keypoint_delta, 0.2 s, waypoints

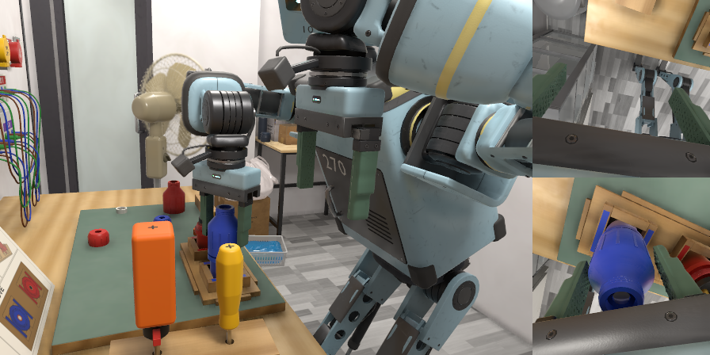R -60 265 620, 0 100 0, -84 0 54, 67. L 80 127 432, 1 100 0, -37 0 93, 110. Base. Camera 383, 1 25 97, 100 -5 0

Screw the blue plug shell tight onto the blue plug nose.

R500500500500500500500500500 L500500500
